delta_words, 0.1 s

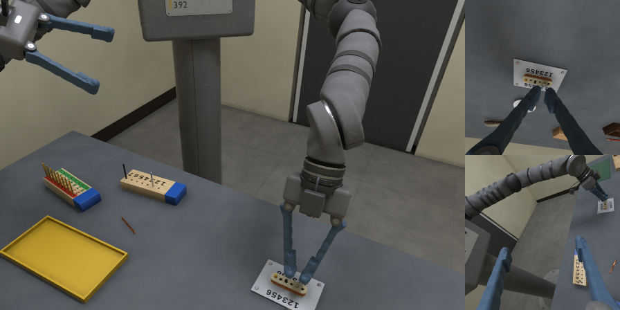R -250 234 654, 89 43 18, -1 40 -91, 124. L 115 493 372, -16 92 -35, 90 -1 -43, 8. Camera 548, 1 57 82, 100 -1 0

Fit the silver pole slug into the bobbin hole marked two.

R right 0 L left 4 up 26 away 19 tipnear 6 ccw 1 tipleft 3 open 40
